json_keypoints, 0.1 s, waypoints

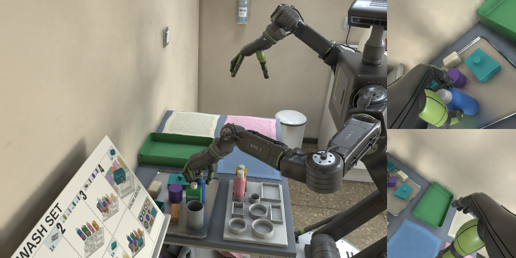R 426 27 393, 0 0 -100, 100 0 0, 96, tips 15 -12 123, 21 106 124, 4 106 125, -13 107 122, -28 104 102. L 563 288 96, 0 0 -100, -100 1 0, 37, tips 15 -20 124, 23 -72 125, 6 -73 125, -10 -40 62, -21 -40 56. Base. Camera 422 1255 818, 15 -87 -47, -99 -17 1
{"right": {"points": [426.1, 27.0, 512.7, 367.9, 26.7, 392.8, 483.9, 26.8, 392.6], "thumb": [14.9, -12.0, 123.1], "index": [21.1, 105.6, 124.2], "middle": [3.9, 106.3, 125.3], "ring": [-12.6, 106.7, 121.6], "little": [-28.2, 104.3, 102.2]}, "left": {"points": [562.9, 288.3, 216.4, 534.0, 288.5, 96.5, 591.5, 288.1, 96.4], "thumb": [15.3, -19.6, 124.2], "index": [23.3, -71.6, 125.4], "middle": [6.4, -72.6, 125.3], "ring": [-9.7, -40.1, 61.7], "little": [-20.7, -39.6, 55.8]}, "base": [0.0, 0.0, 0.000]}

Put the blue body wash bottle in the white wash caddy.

{"right": {"points": [425.9, 26.6, 512.7, 367.8, 26.4, 392.7, 483.8, 26.5, 392.6]}, "left": {"points": [561.9, 289.3, 217.2, 541.9, 289.0, 96.9, 585.0, 289.0, 97.4], "thumb": [16.1, -31.0, 122.3], "index": [22.7, -66.6, 124.4], "middle": [6.4, -67.2, 124.3], "ring": [-9.7, -40.1, 58.7], "little": [-20.2, -40.3, 54.5]}, "base": [0.0, 0.2, 0.000]}
